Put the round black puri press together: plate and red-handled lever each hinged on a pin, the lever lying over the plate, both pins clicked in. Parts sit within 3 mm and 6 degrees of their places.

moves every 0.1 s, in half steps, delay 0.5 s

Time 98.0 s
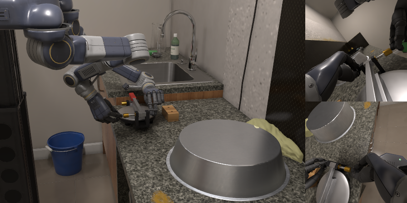C521 R467638560558560555527550418000t515540624i524550626m506551625r490541566l479539559e486561523 L503638568516572432483570570000t515459624i524450625m506450625r490459561l478459555e426589641

R520498504r500500497l500500498 L490500497
R518498504m499500500r500501498 L489498495
R518498504t500503499i501500500r499501500 L487498494
R520498504l500500501 L487500494
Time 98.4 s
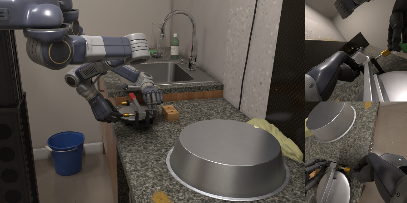C521 R469638560557561555527550418000t515543624i524549625m506549624r490541562l479540556e487561522 L502638568517572432483570570000t515459624i523451625m506450625r490459561l478459555e426589641

R520498504r500500501 L485500494
R518498504 L483500494
R515498506 L481500492
R519498508t500503499m501500500 L479500491
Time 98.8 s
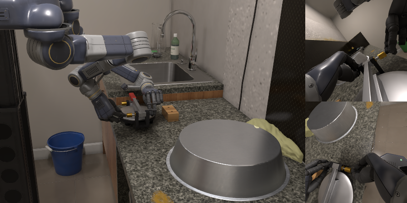C521 R472638561557561555527550417000t515541624i523549625m505549625r490541559l479540554e488559521 L502638568517572433482570570000t515459624i523451625m506450625r490459561l478459555e425589641

R521496509t500503499
R519496508502502496500i501503501
Rt500503499
hold
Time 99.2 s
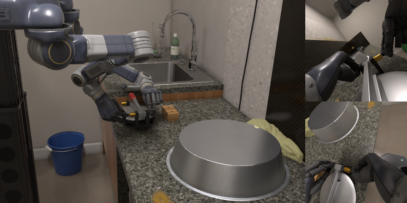C521 R474638561557561555527550417000t514541624i523548625m505549625r490541560l478540554e489558520 L502638568518572433482569570000t515459624i523451625m506450625r490459561l478459555e424589641

Rm500499500 L481500492
R509496507 L489500495
R501496506 L497500496
R496498503i502503501 L502500498
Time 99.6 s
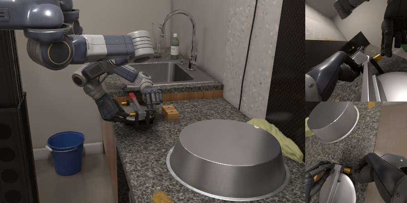C521 R475638561557561555526550417000t514540624i523546624m506549625r490541560l479540554e489558520 L502638568518572433481569570000t515459624i523451625m506450625r490459561l478459555e424589641

R490500501t500502499 L506498501
R477506503 L506496513500504500500
R463512510 L501494526500508500500
R450520526i499499500 L489492543500514498500
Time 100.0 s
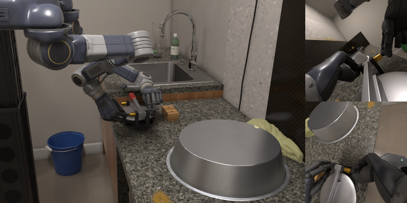C521 R474638561558560555527550417000t514540624i523549625m506549625r490541560l479540554e489559520 L502638568517572433482570570000t515459624i523451625m506450625r490459561l478459555e425589641

R448528544t499502499 L477492558500520498500
R457532555 L466496566500522500500
R469532559e449522536 L459500570502522500500
R486522549e463510526 L463502558502518500500
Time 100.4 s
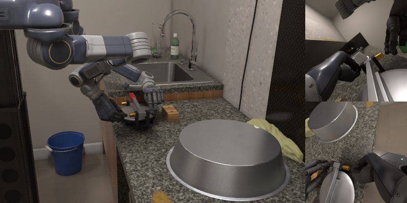C521 R470639563558560555527550418000t515541623i525550625m506549625r490541560l479540554e486561523 L503637572514572432484570570000t515459624i524450625m506450625r490459561l478459555e428588641

R500512534 L471502541500514500500
R506506519i499499499 L479500520
R505502507 L485500504
R504498500i499499499
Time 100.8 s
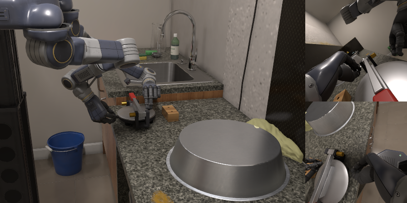C521 R461646574559560555527550417000t515541623i524550625m506549625r490541560l479540554e474567532 L496637586504572431496570572000t515459624i524450625m506450625r490459561l478459555e430584643

R504498500i500496499
Rm500499499 L496498498
L498498498
R496494498i499497499 L504496499
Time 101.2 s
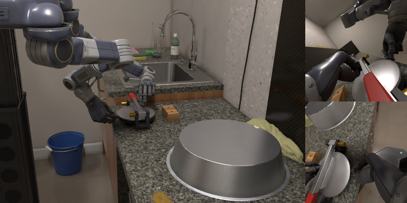C521 R462648580558560555527550417000t515541623i524550625m506549625r490541560l479540554e472568534 L492637592500572430500570572000t515459624i524450625m506450625r490459561l478459555e429583644

R491492495 L510494501
hold
Ri499499500m500499500 L502496498
R497500496
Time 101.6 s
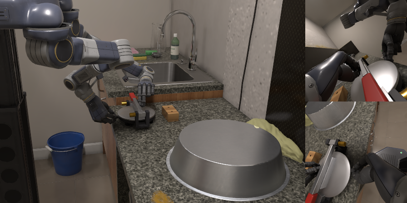C521 R462649580558560555527550417000t515541623i525549625m506549625r490541560l479540554e472568534 L491637592500572430500570572000t515459624i524450625m506450625r490459561l478459555e429583644

L498498498
hold
hold
L498500498
